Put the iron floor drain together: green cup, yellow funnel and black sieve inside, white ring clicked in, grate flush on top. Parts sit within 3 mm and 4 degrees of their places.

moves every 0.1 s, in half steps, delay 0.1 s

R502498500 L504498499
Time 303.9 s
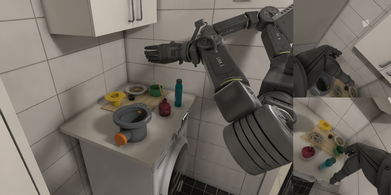C528 R559585512500600500421500562081t513490603i518589604m503590605r489590602l476588586e652525501 L511537416477512596597491524080t513510603i518411604m503411605r489410602l476412586e547554309

B500500503
B501499509
B502498518
B504498528
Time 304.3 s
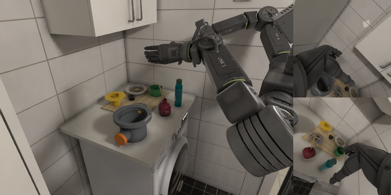C528 R557584511500600500420500560081t513490603i518589604m503590605r489590602l476588586e651525501 L511537414475512596596491526080t513510603i518411604m503411605r489410602l476412586e548554308

B505497537
R502500500 B505496545
B506496553
B507495560
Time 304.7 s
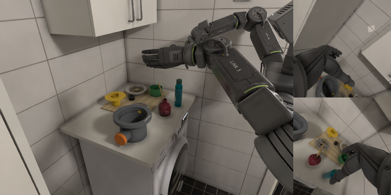C528 R543585503500600500413500550081t513490603i518589604m503590605r489590602l476588586e639525504 L509538401464512592592491538080t513510603i518411604m503411605r489410602l476412586e557554301

B508495566
B509494571
B510494575
B510494578
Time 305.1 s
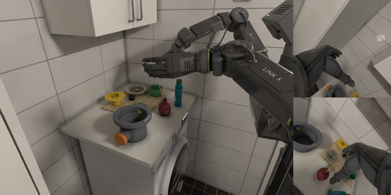C528 R521584484500600500405500531081t513490603i518589604m503590605r489590602l476588586e616525506 L509537378445512583583491556080t513510603i518411604m503411605r489410602l476412586e576554290

B510494579
B510494580
B510494580
B509494579
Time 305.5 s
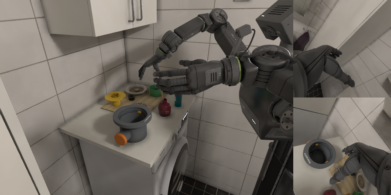C528 R501585458500600500400500507081t513490603i518589604m503590605r489590602l476588586e588525501 L515537351427512567567491574080t513510603i518411604m503411605r489410602l476412586e601554283

B509494577
B509494573
B508494568
B508495562
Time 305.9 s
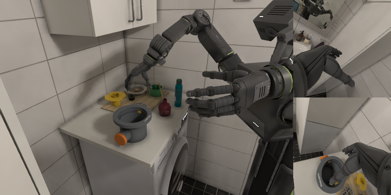C528 R489584429500600500401500484081t513490603i518589604m503590605r489590602l476588586e563525491 L527537328414512549548491587080t513510603i518411604m503411605r489410602l476412586e627554281

B507496556
B506496549
B505496541
B504497533
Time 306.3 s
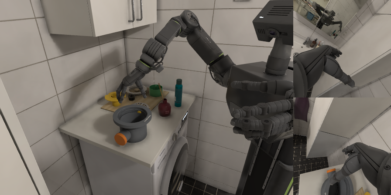C528 R484585407500600500405500468081t513490603i518589604m503590605r489590602l476588586e546525480 L538537314407512534533491594080t513510603i518411604m503411605r489410602l476412586e645554284

B503498524
B501499514
hold
hold
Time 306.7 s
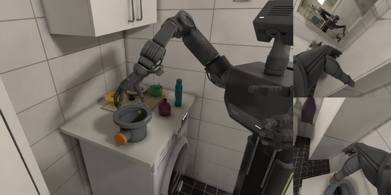C528 R483585399500600500407500463081t513490603i518589604m503590605r489590602l476588586e539525474 L543537309405512528527491596080t513510603i518411604m503411605r489410602l476412586e653554287

hold
hold
hold
hold
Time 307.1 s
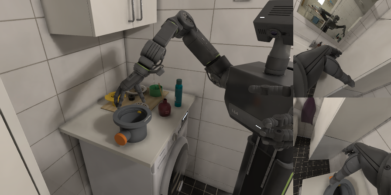C528 R483584399500600500407500463081t513490603i518589604m503590605r489590602l476588586e540525474 L543537309405512528527491596080t513510603i518411604m503411605r489410602l476412586e653554287

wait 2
R502494502t500506501i500494501m500494500r500494500l500496502
R502492502t500511501i500489501m500488500r500488500l500491504e495508505
Rt500511501i500487501m500488500r500488500
Rt500512500i500489500m500488500r500489500
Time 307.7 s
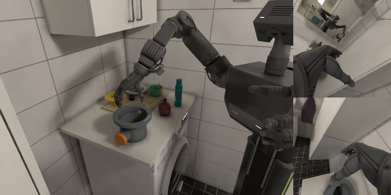C528 R483584399500600500407500463071t513497605i518580606m503582605r490582602l476582589e539525474 L543537309405512528527491596080t513510603i518411604m503411605r489410602l476412586e653554287

R501498504t500512500i500489500m500488500r500488500l501493503
Rt500512500i500489500m500488500r500488500l501489502
Rt500512500i500489500m500489500r500489500
Rt501513498i500495499m500497499r500495500l500491500
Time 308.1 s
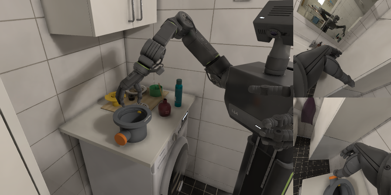C528 R483584399500600500407500463044t513511605i518567606m503567605r490567602l477571592e539526474 L543537309405512528527491596080t513510603i518411604m503411605r489410602l476412586e653554287

Rt500499500i500498500m500498500l499500500
Rt500501500i500499500m500498500r500498500l500496500
R503498504t501513497i500490498m500494499l500497500
Rt500501500i500498500m500498500l500499500
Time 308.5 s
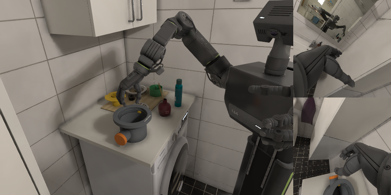C528 R483584399500600500407500463034t513516604i518563605m503563605r490563602l477566592e539526475 L543537309405512528527491596080t513510603i518411604m503411605r489410602l476412586e653554287

Rt500510498i500494499m500497499l500499500
Rt499493502i500505501m500501501l500499500
hold
hold
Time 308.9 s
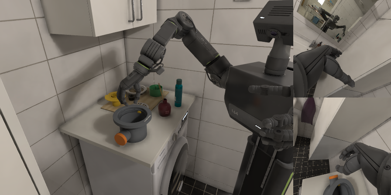C528 R483583399500600500407500463025t513522604i518559605m503561605r490562602l477564592e539526475 L543537309405512528527491596080t513510603i518411604m503411605r489410602l476412586e653554287

R503498504t500497500
R499498508500502500500
R489498524500508502500
R472496546501516506500
R454494577499526508500e519492522
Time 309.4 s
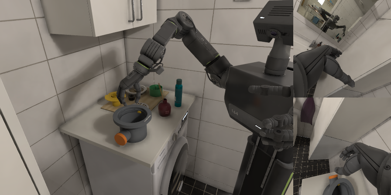C528 R483583400500600500407500464032t512517604i518562605m503561605r490562602l477564592e539526475 L543537309405512528527491596080t513510603i518411604m503411605r489410602l476412586e653554287

R440490609500536512500e528488529
R430488643498548514500e535486538
R427484675498556518500e543490547
R429484707499564520500e550492554
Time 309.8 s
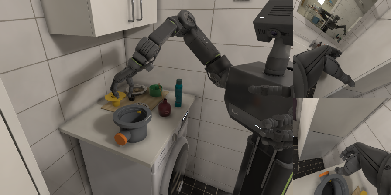C528 R473582416494600500402495482032t512517604i518562605m503561605r490562602l477564592e543525480 L543537309405512528527491596080t513510603i518411604m503411605r489410602l476412586e653554287

R439488738497570521500e556496559
R457494766495576521500e563500564
R478502785493578521500e568506568
R506516798490580519500e570514569
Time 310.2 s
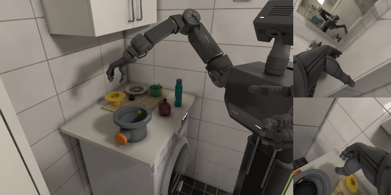C528 R462580453484599502403484520032t512517604i518562605m503561605r490562602l477564592e552524491 L543537309405512528527491596080t513510603i518411604m503411605r489410602l476412586e653554287

R532534800490580517500e570522571
R561554792490578515500e570530569
R586576777489576512500
R607596754487572508500
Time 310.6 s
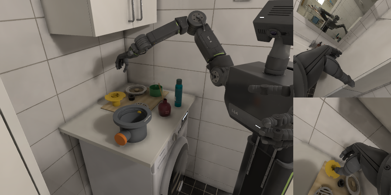C528 R464585502475597504424478561032t512517604i518562605m503561605r490562602l477564592e565528503 L543537310405512528527491596080t513510603i518411604m503411605r489410602l476412586e653554287

R619614724487566506500e559552561
R629626693488560502500e554556555
R630634658488554500500e547558550
R628632626490546497500e540556543
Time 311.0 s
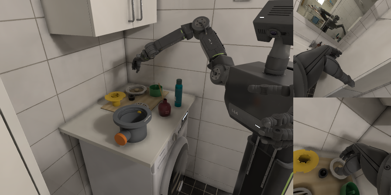C528 R482602542473596506454482587032t512517604i518562605m503561605r490562602l477564592e575536514 L543537310405512528527491596080t513510603i518411604m503411605r489410602l476412586e653554287

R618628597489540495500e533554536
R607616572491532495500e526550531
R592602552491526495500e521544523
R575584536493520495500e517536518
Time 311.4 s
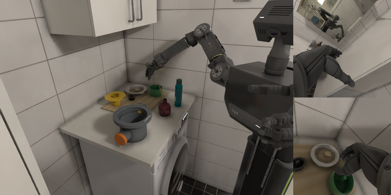C528 R502624560475597505476488596032t512517604i518562605m503561605r490562602l477564592e582545520 L543537310405512528527491596080t513510603i518411604m503411605r489410602l476412586e653554287

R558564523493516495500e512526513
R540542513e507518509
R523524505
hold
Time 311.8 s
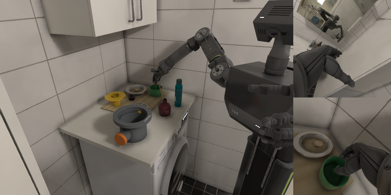C528 R513636566478597504485493599032t512517604i518562605m503561605r490562602l477564592e584550523 L543537310405512528527491596080t513510603i518411604m503411605r489410602l476412586e653554287

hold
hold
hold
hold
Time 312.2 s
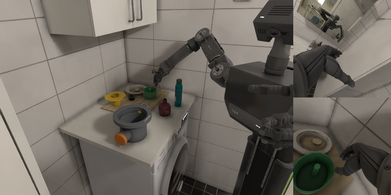C528 R514637566478598504486493599032t512517604i518562605m503561605r490562602l477564592e584551523 L543537310405512528527491596080t513510603i518411604m503411605r489410602l476412586e653554287

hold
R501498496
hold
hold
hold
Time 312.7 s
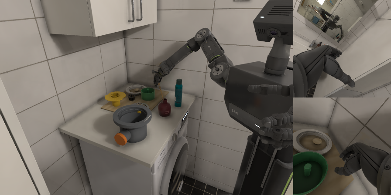C528 R514637565478598504486493599032t512517604i518562605m503561605r490562602l477564592e584551523 L543537310405512528527491596080t513510603i518411604m503411605r489410602l476412586e653554287

R486488486500502500500
R470480470
R446482447
R433490434
